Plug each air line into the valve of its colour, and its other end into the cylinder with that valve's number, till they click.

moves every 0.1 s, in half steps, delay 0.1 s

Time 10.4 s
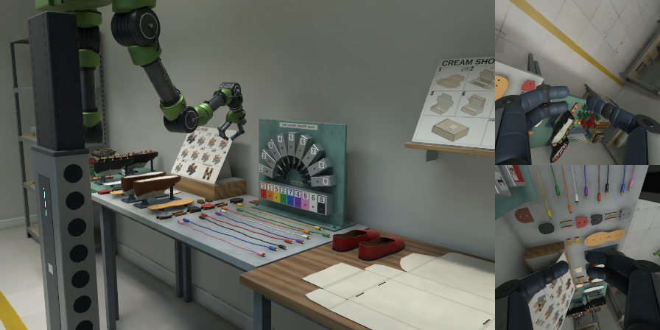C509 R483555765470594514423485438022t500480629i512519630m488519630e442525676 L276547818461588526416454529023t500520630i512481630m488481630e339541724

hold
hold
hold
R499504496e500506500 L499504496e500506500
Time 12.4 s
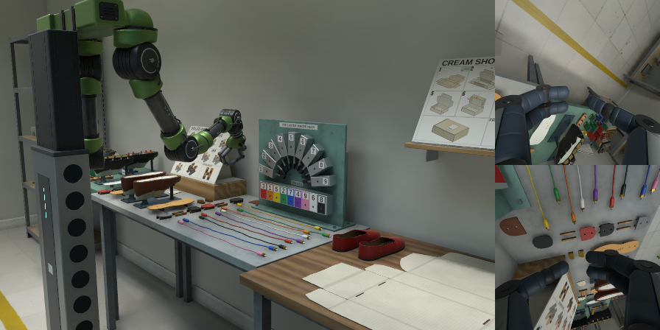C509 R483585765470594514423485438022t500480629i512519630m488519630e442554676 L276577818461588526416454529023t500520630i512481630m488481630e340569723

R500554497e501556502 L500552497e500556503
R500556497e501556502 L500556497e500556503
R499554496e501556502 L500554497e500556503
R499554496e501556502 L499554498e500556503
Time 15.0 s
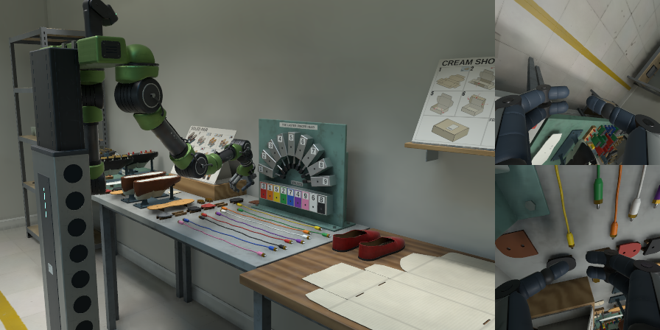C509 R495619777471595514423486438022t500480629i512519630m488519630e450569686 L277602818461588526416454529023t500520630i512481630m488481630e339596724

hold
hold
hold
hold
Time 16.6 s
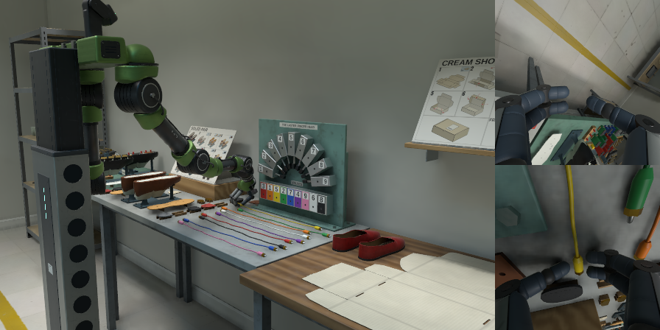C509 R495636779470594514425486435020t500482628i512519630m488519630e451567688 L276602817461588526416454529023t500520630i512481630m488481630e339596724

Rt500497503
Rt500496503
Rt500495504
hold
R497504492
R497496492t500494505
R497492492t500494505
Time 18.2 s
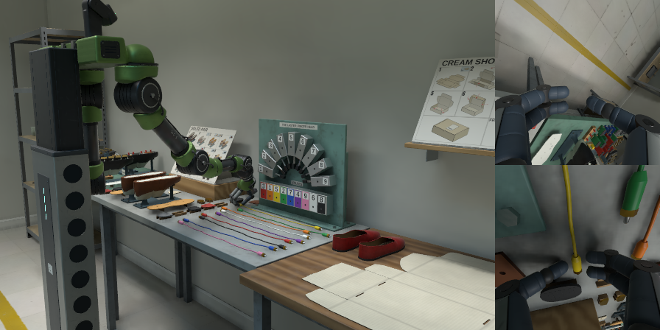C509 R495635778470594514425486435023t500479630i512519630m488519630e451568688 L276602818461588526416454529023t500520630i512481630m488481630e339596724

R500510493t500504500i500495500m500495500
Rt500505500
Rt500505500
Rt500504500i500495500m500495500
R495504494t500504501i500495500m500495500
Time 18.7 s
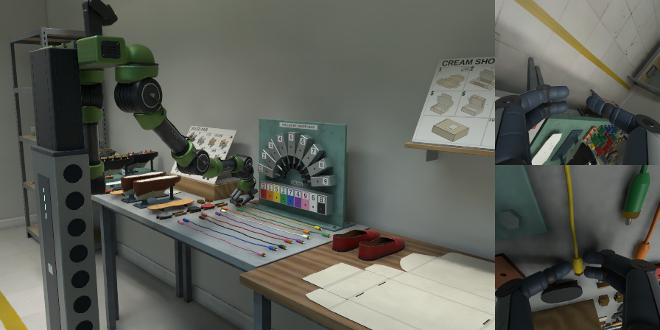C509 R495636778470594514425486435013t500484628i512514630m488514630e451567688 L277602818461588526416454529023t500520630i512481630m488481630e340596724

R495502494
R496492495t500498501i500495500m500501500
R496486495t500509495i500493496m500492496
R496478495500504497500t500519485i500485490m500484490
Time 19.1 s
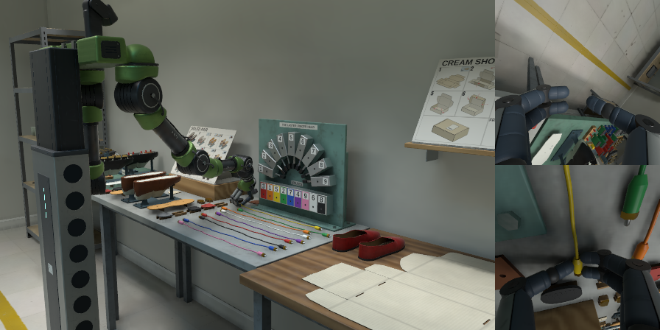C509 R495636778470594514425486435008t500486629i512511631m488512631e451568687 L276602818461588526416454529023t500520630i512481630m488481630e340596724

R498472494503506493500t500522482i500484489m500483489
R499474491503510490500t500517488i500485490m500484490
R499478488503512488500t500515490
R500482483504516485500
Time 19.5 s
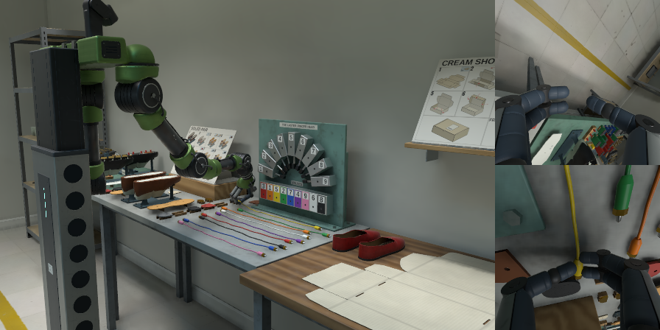C509 R495633777473595515423488437004t500490625i512510631m488512631e449570685 L277602818460588526416454529023t500520630i512481630m488481630e339596724

R500482480506518484500
R501484477507520483500
R500484473508522480500
R502484469508526480500
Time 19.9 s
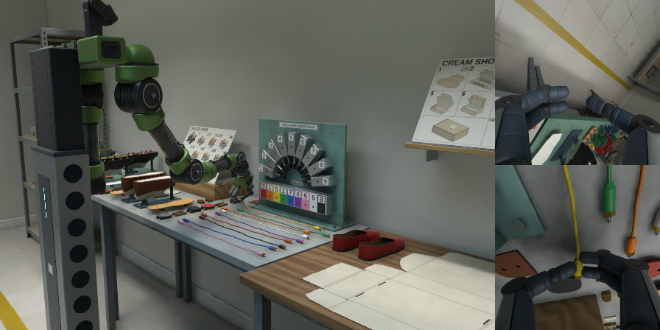C509 R495630775483597520417496445004t500490625i512510631m488511631e444576681 L276602818460588526416454529023t500520630i512481630m488481630e339596724

R503482463509530479500
R506482457509534479500
R505480452510538480500
R507478445511542485500
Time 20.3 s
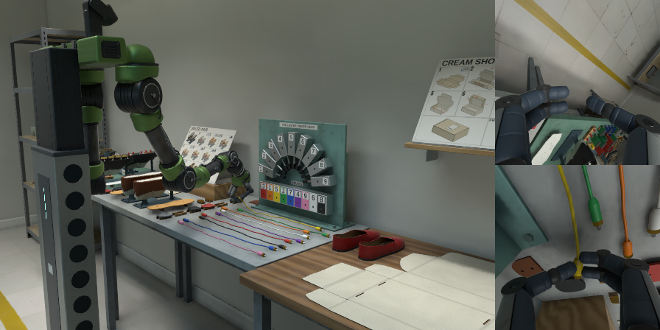C509 R496627770497597526410509458004t500490625i512510631m488511631e438582674 L276602818461588526416454529023t500520630i512481630m488481630e339596724

R512476442512546489500t500516489i500484489m500482489
R516478437511548495500t500515490i500485490m500483490
R519478437508548501500
R523478436506548508500t500517489i500484489m500482489
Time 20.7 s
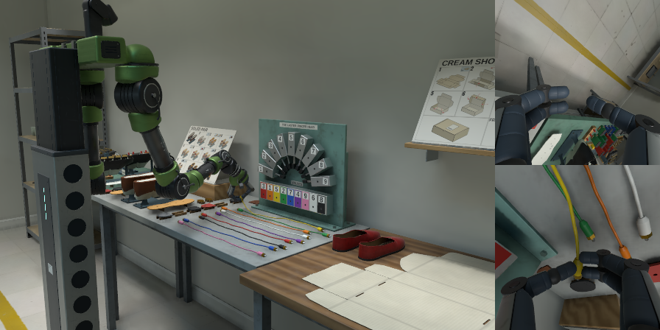C509 R498624762511595530403517482004t500490625i512510631m488511631e433587666 L276602818461588526416454529023t500520630i512481630m488481630e339596724

R529476437505546514500t500515490i500485490m500483490
R533476439504544519500
R536478440504544522500
R540476442502542523500
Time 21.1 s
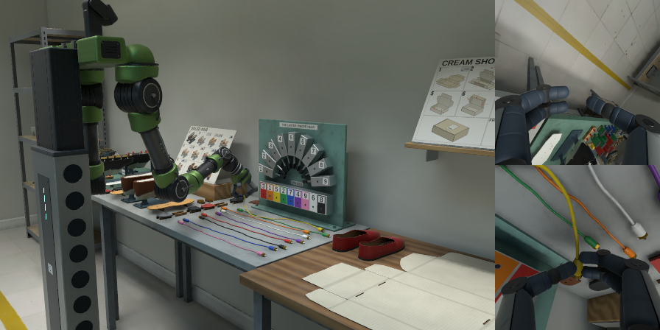C509 R502621752513594531401511508004t500490626i512510631m488511631e433588664 L276602818461588526416454529023t500520630i512481630m488481630e339596724

R544478444500542524500
R546478444500542524500
R547478446499542526500
R547478446499542526500
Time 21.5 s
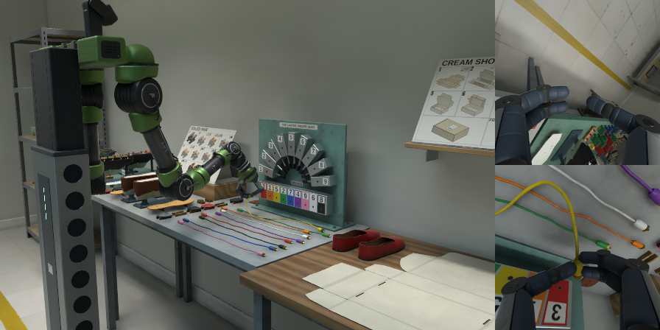C509 R508617743508595529405498531004t500490626i512510631m488511631e438586665 L276602818461588526416454529023t500520630i512481630m488481630e339596724

R550478447500544524500
R554480449499544523500
R559484455501542522500
R562494470501538519500
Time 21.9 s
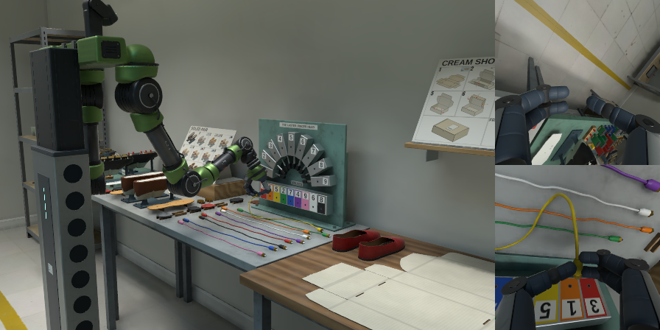C509 R517614734501596528418485555004t500490626i512510631m488511631e448582667 L276602818461588526416454529023t500520630i512481630m488481630e339596724

R558506485502530516500
R547522503500520510500
R533530515
R517528517
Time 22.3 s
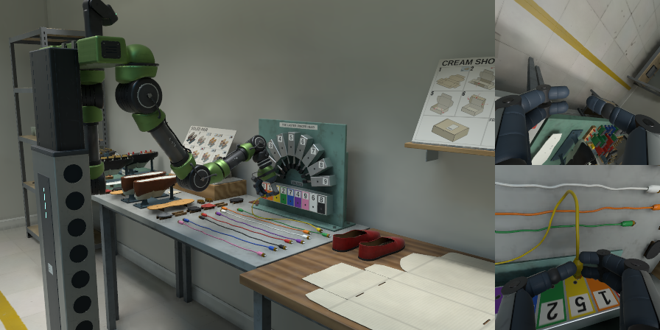C509 R526615732497596529429478567004t500490626i512510631m488511631e455577670 L277602818460588526416454529023t500520630i512481630m488481630e339596724

R509520513
hold
hold
hold
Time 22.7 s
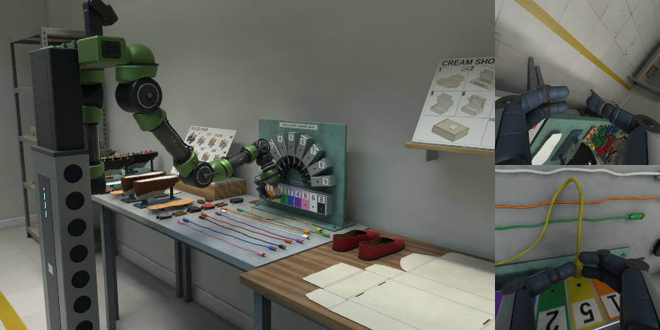C509 R528619735497596528430478568004t500490626i512510631m488511631e456576671 L276602818461588526416454529023t500520630i512481630m488481630e339596724

hold
hold
R505498504500500503500
R510498510
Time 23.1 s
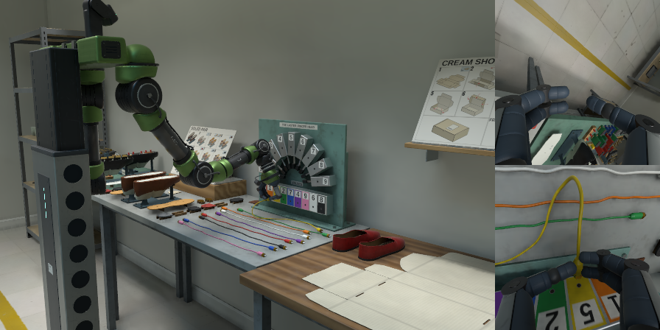C509 R528619735497596528430478568004t500490626i512510631m488511631e456576671 L277602818460588526416454529023t500520630i512481630m488481630e339596724

R512498513
R514498512
R511498509
R511498509
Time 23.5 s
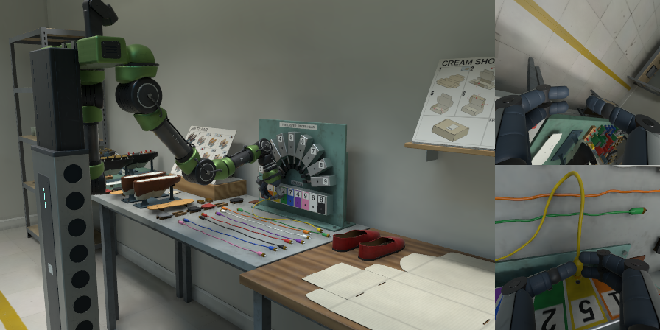C509 R530619737496596528430477568004t500490626i512510631m488511631e458574673 L277602818460588526416454529023t500520630i512481630m488481630e339596724

R511498509
R514498509500500500500
R514500509
R515498511t500518487i500482488m500481488
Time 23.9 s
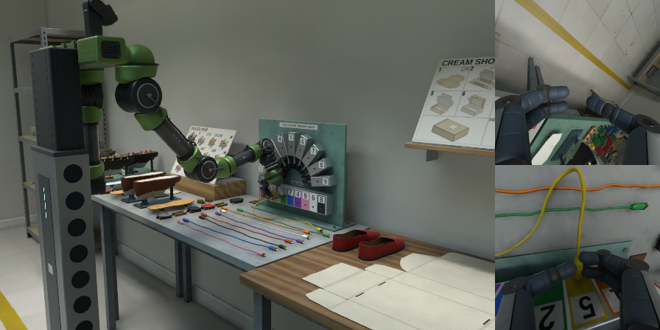C509 R531619738496596528430477568004t500490626i512510631m488511631e459572675 L276602818461588526416454529023t500520630i512481630m488481630e339596724

R519498513t500520484i500480486m500479485
R521498515t500522482i500478484m500477484
hold
hold
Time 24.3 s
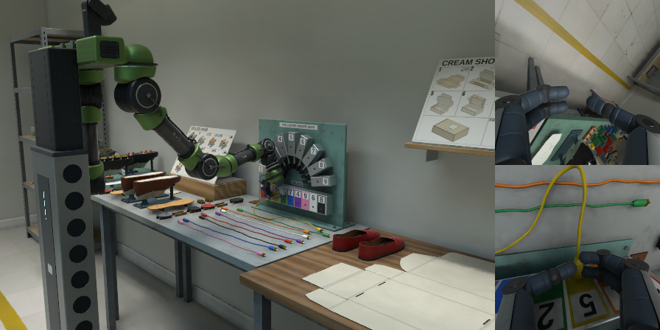C509 R533619739496596528430477568003t500491625i512511631m488512631e461570676 L276602817461588526416454529023t500520630i512481630m488481630e339596724

Rt500521482
hold
R507496503
R500496497
R498496497
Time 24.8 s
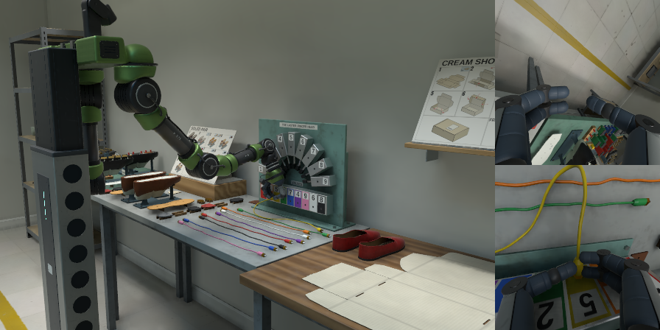C509 R533619739496596528430477568003t500491625i512511631m488512631e461570676 L276602817461588526416454529023t500520630i512481630m488481630e339596724

R498498497
R499498498
R500498500
hold
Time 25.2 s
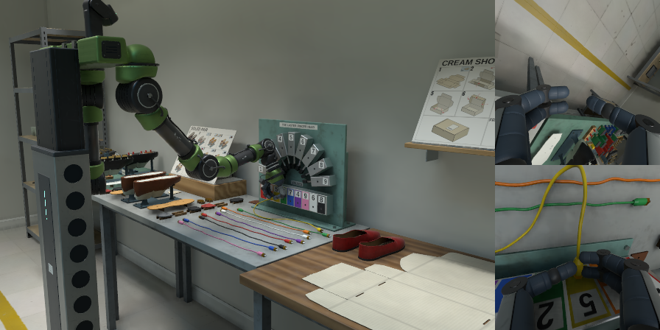C509 R533619739496596528430477568003t500491625i512510631m488512631e461570676 L277602818460588526416454529023t500520630i512481630m488481630e340596724

R503498500
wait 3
R500496497t500519485i500481486m500480486
Rt500509494i500491493m500490493
R500494497t500495502i500504498m500503498
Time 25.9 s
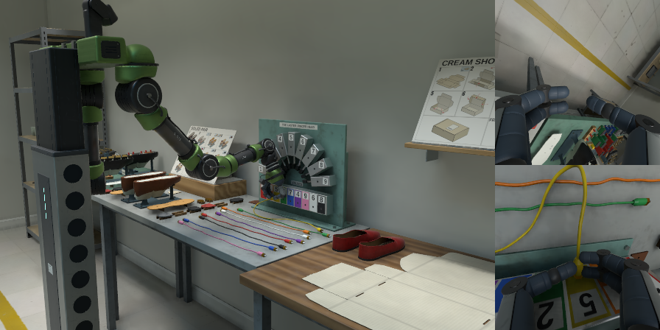C509 R533619739496596528430477568003t500491625i512511631m488512631e461570676 L276602818461588526416454529023t500520630i512481630m488481630e339596724

Rt500489504i500509500m500508500
R500494497t500488505i500509501m500508500
R499492496t500490503i500507501
R500480493t500497501i500503500
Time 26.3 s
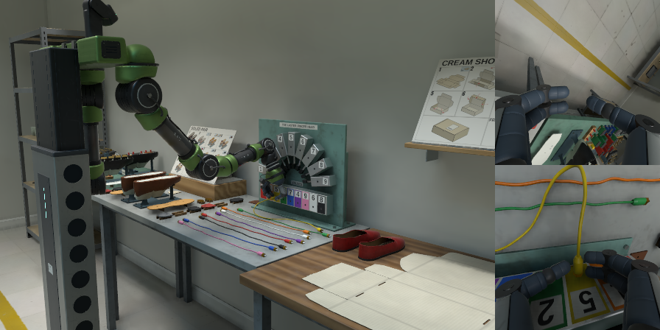C509 R533618739496596528430477568021t500481629i512518631m488518631e461570676 L277602818460588526416454529023t500520630i512481630m488481630e339596724

R499466488500498500500m500501500
R492458479502492499500i500499500
R482458471502484496500m500499500
R468464469502474496500t500501500
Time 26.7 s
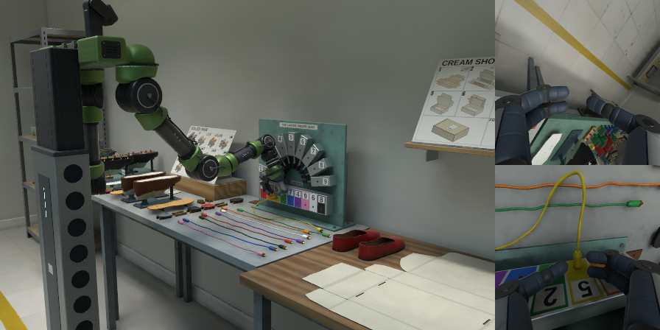C509 R533614738496596528429477566024t500479630i512520630m488520631e461571675 L277602818460588526416454529023t500520630i512481630m488481630e339596724

R456470477504464495500
R449482490504458495500
R445494503505454494500
R445504513504452492500
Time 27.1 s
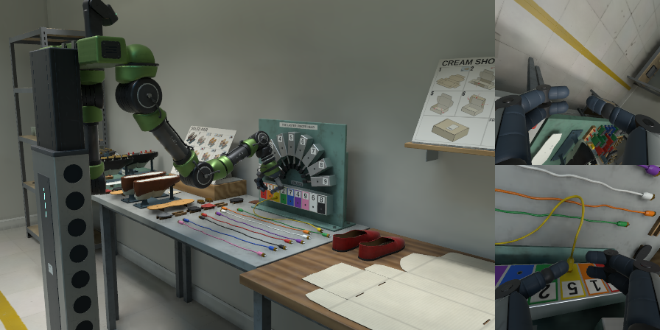C509 R526609735493595529417479551022t500480630i512519631m488519631e456576671 L276602818460588526416454529023t500520630i512481630m488481630e339596724

R446510517504452492500
R448512520506452491500
R449514522507452493500
R450516523509452491500
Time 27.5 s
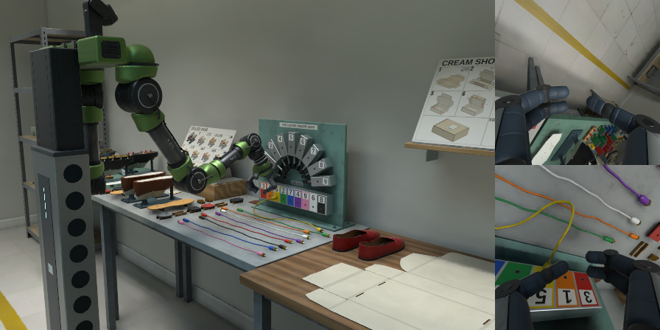C509 R517611738490595529405482527022t500480630i512519631m488519631e450581668 L277602818460588526416454529023t500520630i512481630m488481630e339596724

R450518526509452491500
R452520529507452490500
R452522532507452490500
R454524536506452491500
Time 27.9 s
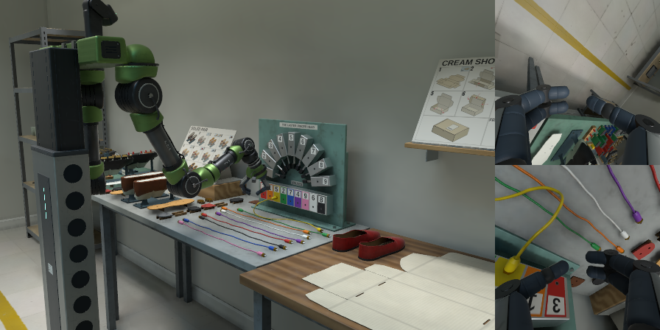C509 R510614742487595529401486500022t500480630i512519631m488519631e445584665 L276602818460588526416454529023t500520630i512481630m488481630e339596724

R457526536505452494500
R460524536504450495500
R461526535502452499500
R466524532500454500500
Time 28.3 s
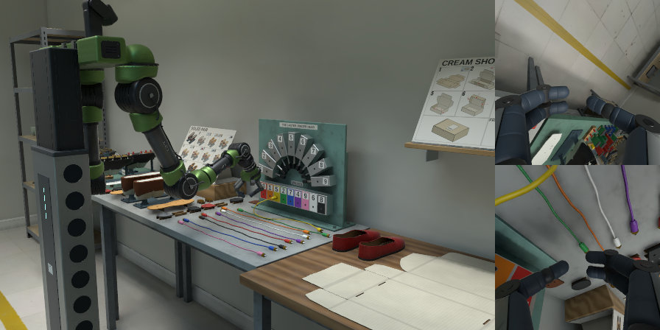C509 R502618749483595527404490473022t500480630i512519631m488519631e442585664 L276602818461588526416454529023t500520630i512481630m488481630e339596724

R471522528498456504500
R478522524498460504500
R484522516496464505500
R493524507496470505500
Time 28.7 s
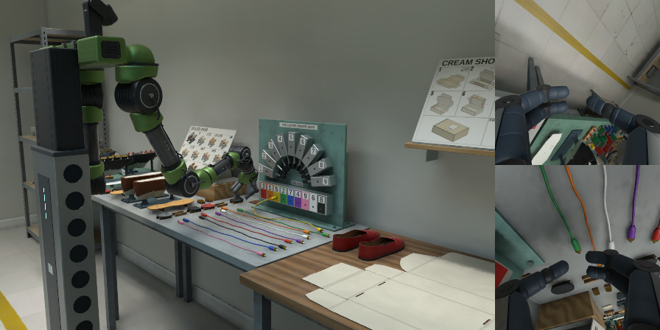C509 R498622753475595521413488452022t500480630i512519631m488519631e443584667 L276602818461588526416454529023t500520630i512481630m488481630e339596724

R498524501498476504500
R502520496
R501516494498492501500
hold
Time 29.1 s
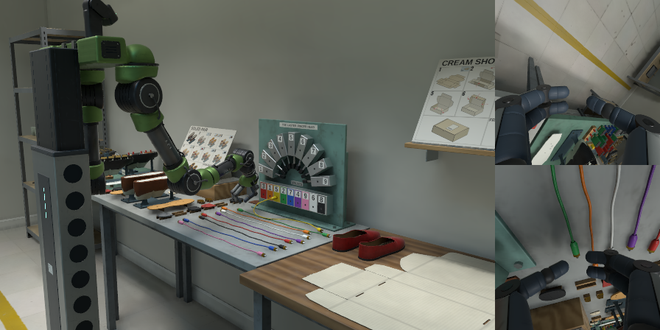C509 R497626754471594516421485441022t500480630i512519631m488519631e445583668 L277602818461588526416454529023t500520630i512481630m488481630e339596724

hold
R500500497
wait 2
R497514500
R494530502
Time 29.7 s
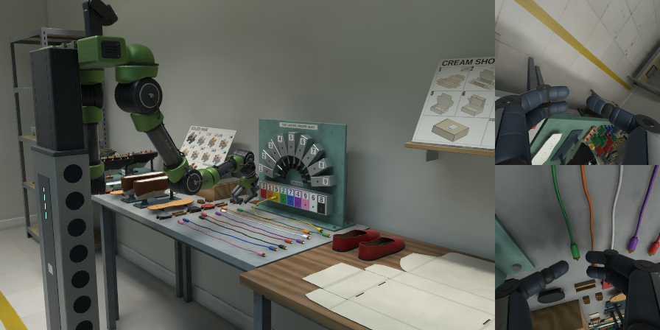C509 R497627754471594515421485441022t500480630i512519631m488519631e445582669 L276602818461588526416454529023t500520630i512481630m488481630e339596724

R492544503
R495544504
R496538501
R497530500
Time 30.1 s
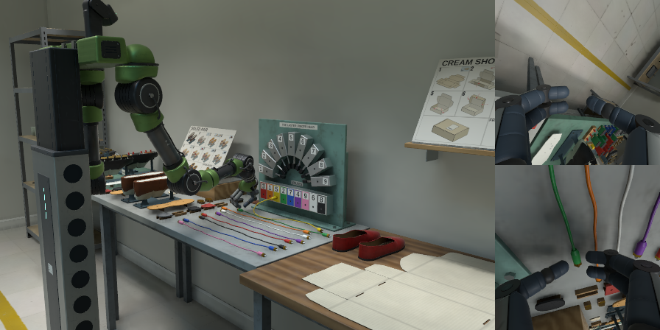C509 R497632754471594515421485441022t500480630i512519631m488519631e444583669 L276602818461588526416454529023t500520630i512481630m488481630e339596724

R499520498
R499512498
hold
hold
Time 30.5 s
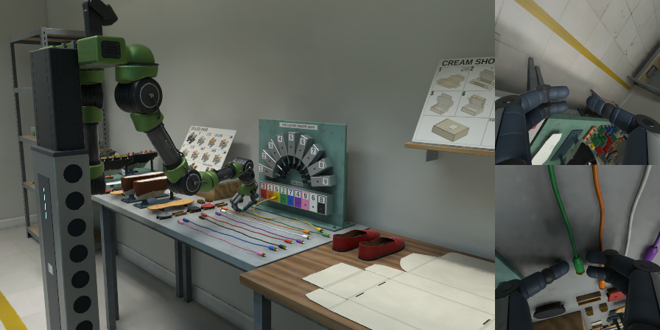C509 R497636755471594515421485441021t500481629i512519631m488519631e444583669 L276602818461588526416454529023t500520630i512481630m488481630e339596724

Rt500498501
hold
Rt500497502
hold
R499500496
R500492497t500496503
R500482497
R502474499
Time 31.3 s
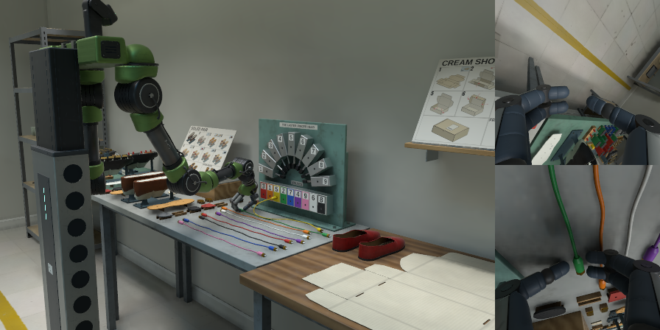C509 R497636755471594515421485441022t500480629i512519631m488519631e444583669 L276602818461588526416454529023t500520630i512481630m488481630e339596724

R502474499
Rt500501499
R499490498t500502499
hold
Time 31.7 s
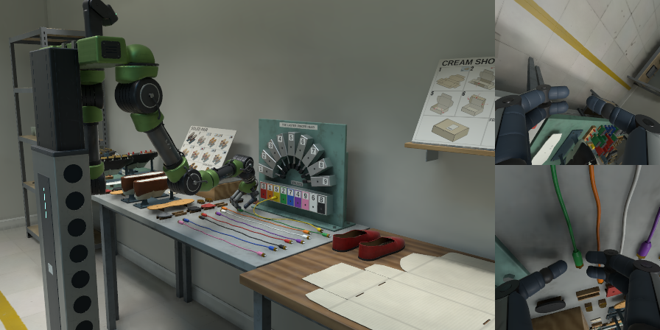C509 R497632755471594515421485441024t500478631i512519631m488519631e445582669 L277602818460588526416454529023t500520630i512481630m488481630e339596724

Rt500501499
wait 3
R499506496
R498514494
R498518494
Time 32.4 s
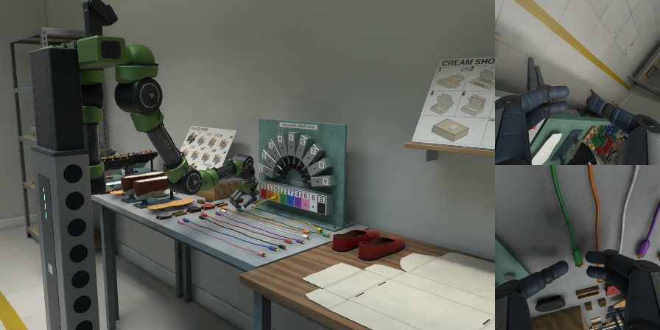C509 R497632755471594515421485441022t500479629i512519631m488519631e445582669 L276602818461588526416454529023t500520630i512481630m488481630e339596724

R499518496
R504510499
R508504504
R512500506
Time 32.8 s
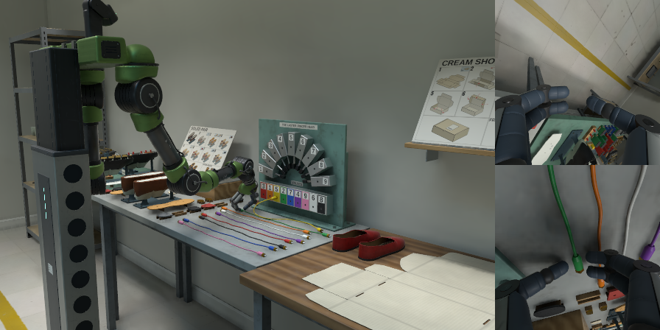C509 R497635755471594515421485441022t500479629i512519631m488519631e444583669 L276602818461588526416454529023t500520630i512481630m488481630e339596724

R512498506
R506498501
R495500494
R487500489
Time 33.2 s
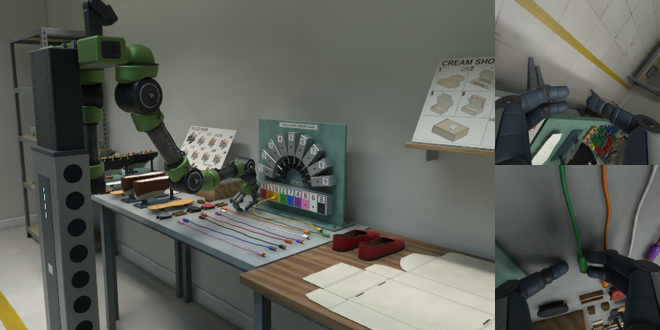C509 R498635756471594515421485441022t500479629i512519631m488519631e446581670 L277602818461588526416454529023t500520630i512481630m488481630e339596724

R483500487
R487504489
R493508493
R496508495
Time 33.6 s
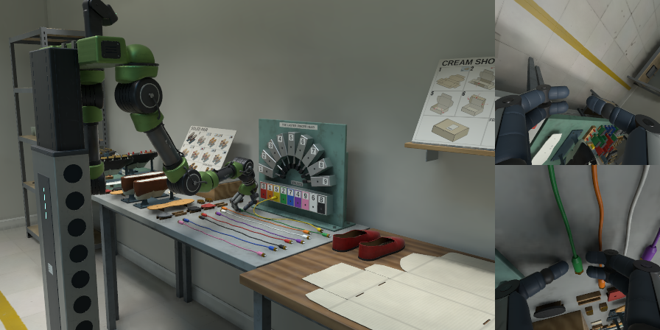C509 R496635754471594515421485441022t500479629i512519631m488519631e444583668 L276602818461588526416454529023t500520630i512481630m488481630e339596724

hold
hold
R498508497t500503501i500496500m500496500
Rt500504501i500495500m500495500
Ri500495500m500495500
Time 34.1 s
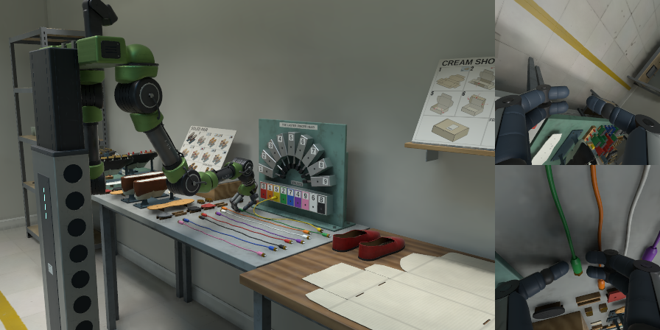C509 R496636754471595516421486441021t500481628i512518631m488518631e444583668 L276602818461588526416454529023t500520630i512481630m488481630e339596724

R496506495t500503501i500495500m500495500
Rt500503501i500495500m500495500
Rt500503501i500495500m500495500
Rt500498501i500495500m500500499
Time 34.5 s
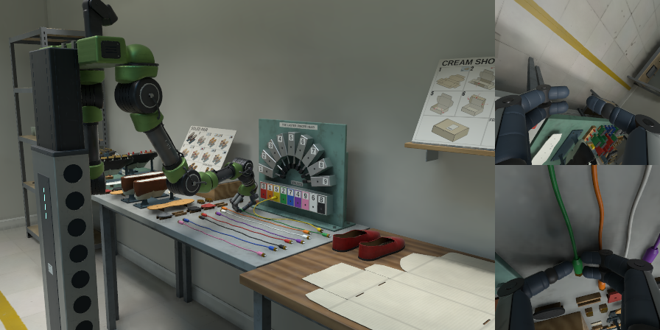C509 R496636754471595515421486441009t500486628i512512631m488512631e444583668 L276602818461588526416454529023t500520630i512481630m488481630e339596724

Rt500504498i500496498m500496497
R499504496t500515490i500489493m500487492
R500502497t500523480i500482487m500480487
R500492497t500524479i500480486m500478485
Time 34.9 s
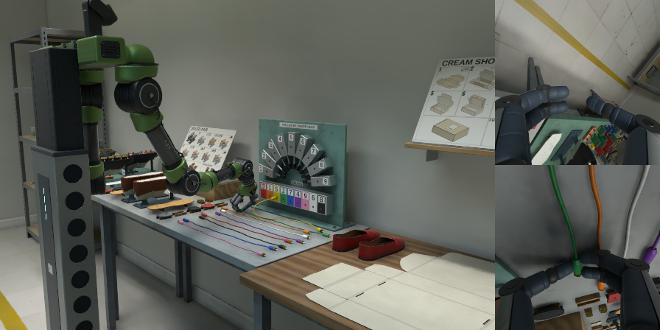C509 R496636754471594515421485441006t500487627i512510630m488511630e444583668 L276602818461588526416454529023t500520630i512481630m488481630e339596724

R500484497t500521482i500479486
R500472497t500520485i500480487m500479486
R499466498t500517488i500483489m500482488
R499464498t500515491i500485491m500484490
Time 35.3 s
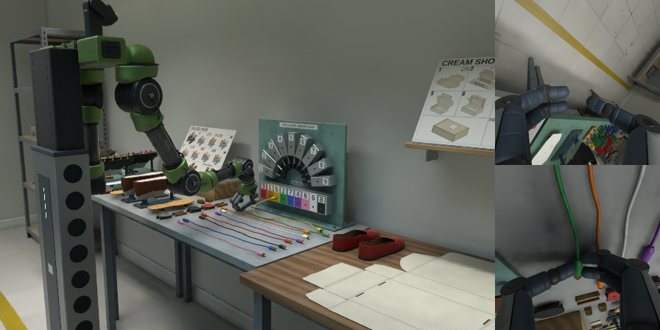C509 R496635754471594515421485441004t500490625i512510630m488511630e444583668 L277602818460588526416454529023t500520630i512481630m488481630e339596724

R499470498
R499478498
hold
hold
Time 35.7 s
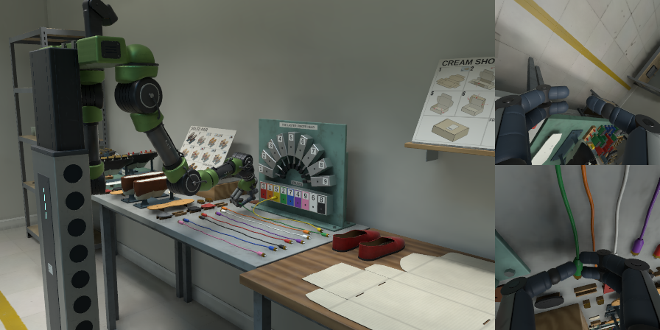C509 R496630754471594515421485441004t500490625i512511631m488511631e444583668 L276602818461588526416454529023t500520630i512481630m488481630e339596724

hold
hold
R508482487503508498500
R516460478506518495500
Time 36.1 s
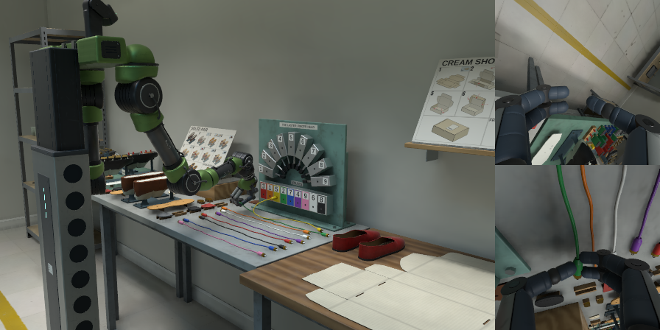C509 R496629754471594515421485441004t500490625i512511631m488511631e444583668 L276602818461588526416454529023t500520630i512481630m488481630e339596724

R522426469508528494500
R524398468510536493500
R527380466506544498500
R530374463504548502500t500516489i500483489m500483489
